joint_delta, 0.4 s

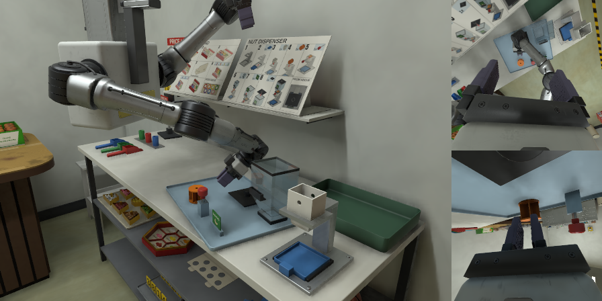R joints 76 -11 -116 62 119 -96 41, 378 80 78, -61 -35 -71, 50 -87 0, 17. L joints 135 25 -96 93 -63 101 -93, 462 91 618, 24 9 -97, 34 -94 0, 94. Torso joints 413. Base. Camera 799 -892 545, -37 88 -31, 92 38 -1

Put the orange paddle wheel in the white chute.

R466552484587479568564500 B500500500
